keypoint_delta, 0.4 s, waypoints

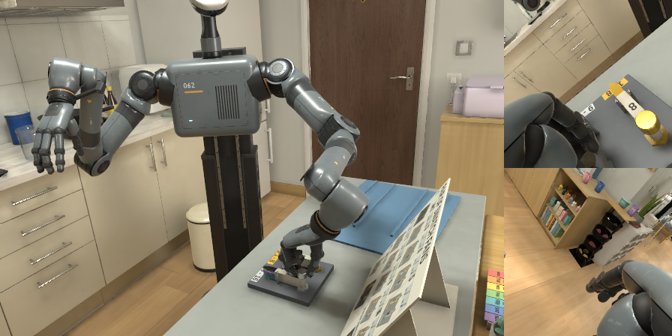R -470 272 900, 1 100 0, -9 0 -100, 96, tips 17 -13 122, 29 106 123, 6 107 125, -18 107 121. L 79 530 755, 0 100 -1, 85 0 -53, 15, tips 17 -32 124, 25 -62 124, 6 -64 124, -14 -43 56. Base. Camera 596, -3 34 94, 100 7 0

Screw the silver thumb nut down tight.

R500500500t500500500 L501500500487501507511501492t500496499i500502499m500502499r500501501 B500500500
